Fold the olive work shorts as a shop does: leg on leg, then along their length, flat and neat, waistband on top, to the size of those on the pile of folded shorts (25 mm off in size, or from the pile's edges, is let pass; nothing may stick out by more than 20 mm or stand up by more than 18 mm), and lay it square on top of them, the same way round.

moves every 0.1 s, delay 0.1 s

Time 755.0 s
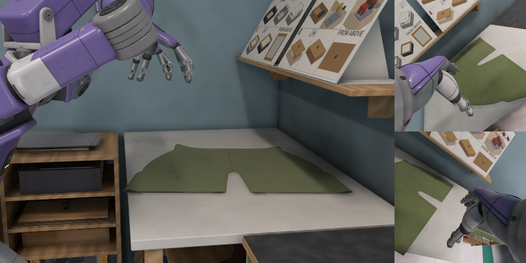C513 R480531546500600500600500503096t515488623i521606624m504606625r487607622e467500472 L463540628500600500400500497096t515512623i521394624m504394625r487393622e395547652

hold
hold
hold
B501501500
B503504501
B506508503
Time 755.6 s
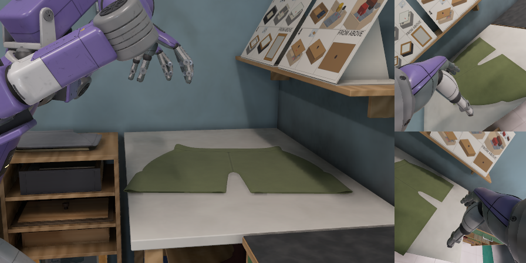C513 R480531546500600500600500503096t515488623i521606624m504606625r487607622e468501473 L463540628500600500400500497096t515512623i521394624m504394625r487393622e396547652

B509514505
B512518507
B516522508
B518526509
B520530510
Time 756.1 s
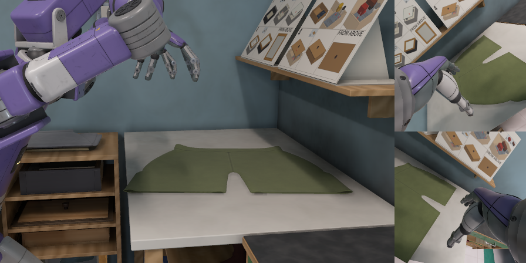C513 R484531556500600500600500505096t515488623i521606624m504606625r487607622e474501483 L466540638500600500400500495096t515512623i521394624m504394625r487393622e399547661

B523532512
B524534512
B524535513
B525536513
B526537513
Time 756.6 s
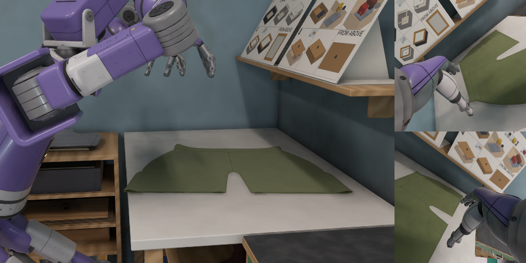C513 R495531579500600500600500509096t515488623i521606624m504606625r487607622e487501505 L473540660500600500400500491096t515512623i521394624m504394625r487393622e404547680

B526538513
B525537513
B524534512
B522531511
B521530511
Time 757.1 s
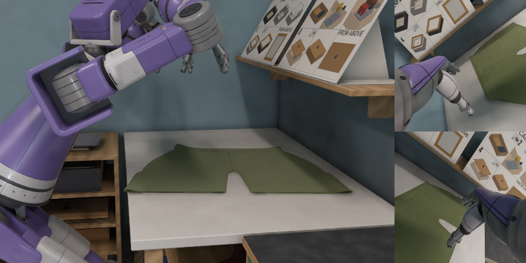C513 R505531606500600500599500514096t515488623i521606624m504606625r487607622e501501531 L479540686500600500401500486096t515512623i521394624m504394625r487393622e410547701

B518527510
B515522508
B513518506
B510513505
B506509503
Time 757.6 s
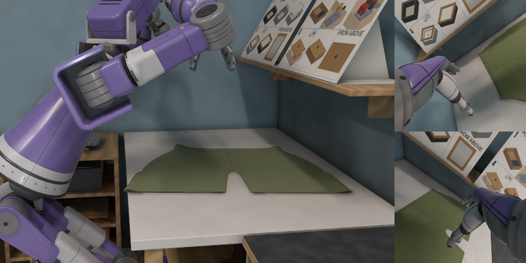C513 R511531624500600500598500517096t515488623i521606624m504606625r487607622e510500550 L482540703500600500402500483096t515512623i521394624m504394625r487393622e413547717

B503504502
hold
hold
hold
hold
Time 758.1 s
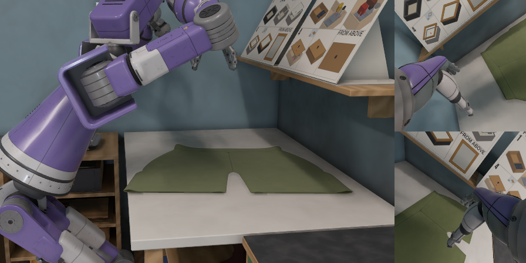C513 R512531627500600500598500518096t515488623i521606624m504606625r487607622e512500553 L483540705500600500402500482096t515512623i521394624m504394625r487393622e413547719

R503505496t500501500i500499500m500499500r500499500e499497493 L504504498t500499500i500501500m500501500r500501500
R506511491500501499500t500506501i500494501m500493500r500493500e498495486 L508508495500501499500t500494501i500506501m500507500r500507500
R508513489t500511501i500489501m500488500r500488500e501501485 L511510493t500489501i500511501m500512500r500512500
R508514489500500498500t500515501i500486501m500488500r500488500e503506486 L512512493500500499500t500485501i500514501m500512500r500512500
R510516487500501498500t500513500i500488500m500488500r500488500 L513512493500500498500t500487500i500512500m500512500r500512500
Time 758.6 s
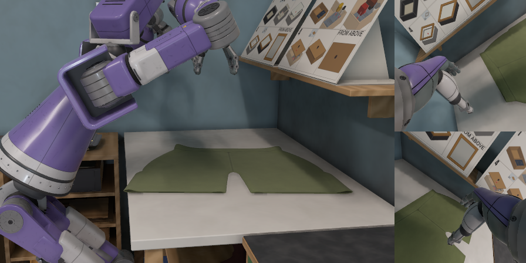C513 R515535624501600500599499517090t515494624i521599625m504600625r488600622e512500548 L486543704500600500401500483090t515506624i521401625m504401625r487400622e413548719

R510517486501501498500t500505500i500498500m500498500r500494500 L514513492500501498500t500498500i500500499m500501500r500506500
R511518486501501498500t500512500i500494500m500495500r500493500 L515514492t500487500i500506500m500505500r500507500
R513519485500501498500t500504500i500498500m500498500r500498500 L516515491500501498500t500496500i500503500m500502500r500502500
R514519484500501498500i500496500m500495500r500497500 L517515491500501498500i500506500m500505500r500504500
R514520484500501498500t500505500i500497500m500498500 L518516491501501498500t500497500i500503500m500502500r500502500
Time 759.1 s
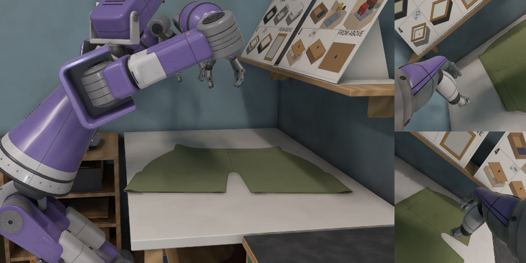C513 R521545616505600501599495516061t515511624i521586626m504589625r488587622e514506540 L494550699503600500401503484062t515489625i521413625m504411625r488413622e413548719

R515521484500501498500t501520497i500489499m500494499 L518517490501501498500t501480498i500511500m500506500
R516521484500501498500t500501500i500499500m500499500r500499500 L519517490500502498500t500501500i500501500m500503500
R517522483500502498500t500492500m500499500 L520517491500502497500i500498500
R518522482501502497500 L521518491
R519522483501501497500 L521518490500501498500
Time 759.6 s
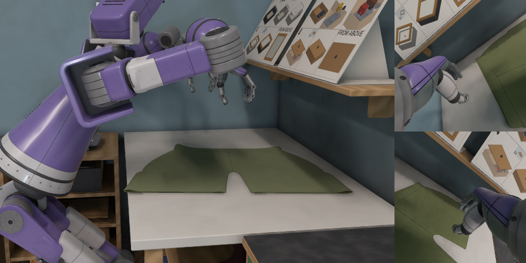C513 R529556607509600501599491513053t515516624i521583626m504585625r488585622e515514529 L504559694506600501401507487054t515486624i521418625m504416625r488415622e415543720

R520523482500501497500 L522518490500501497500
R520522483500501497500 L522518491500501497500
R521523483501502497500 L523518491500501497500
R521522483501502497500 L524517491500501497500
R522522483 L524518492500501497500
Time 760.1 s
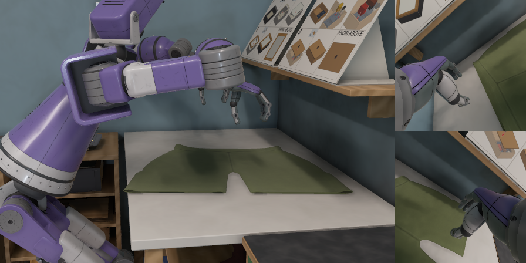C513 R540568598514599502598486511060t515509624i521584626m504585625r488585622e514523518 L517569689510599501401510489060t515491624i521416625m504416625r488415622e420528720

R523522483500501498500 L524519492500501498500
R523522483500502499500 L524518492500501498500
R523522484500502500500 L525518491500502499500
R524522484500502501500e495507489 L525518491500502501500
R525521484 L524517492500502501500e533492491
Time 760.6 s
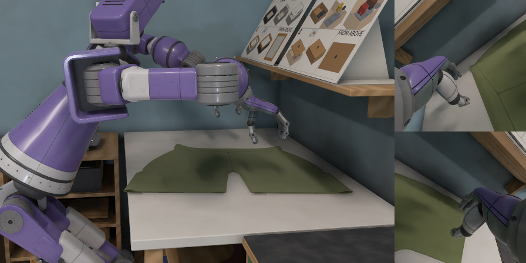C513 R553581589516599501598484508060t515509624i521584626m504585625r488585622e511531511 L530580684513599501401513492060t515491624i521416625m504416625r488415622e436514717

R526521484500502500500 L525517492500502501500e532499491
R525521486500502501500 L524518493e532500489
R525517487 L524516493500501501500e531499488
R525516488500502500500 L523515494500502501500
R526515489500502500500 L524515495500502501500
